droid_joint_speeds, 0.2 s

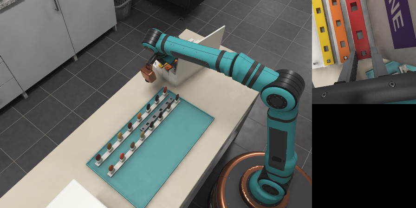R joints -11 14 85 -25 95 -76, 754 42 139, -15 -46 -87, -99 6 14, 26. Base. Camera 150 753 1096, 42 -41 -81, -70 -72 0

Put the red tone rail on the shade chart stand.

[0.00, -0.01, 0.03, 0.00, -0.02, 0.01, 0.84, 0.000, 0.000, 0.00]
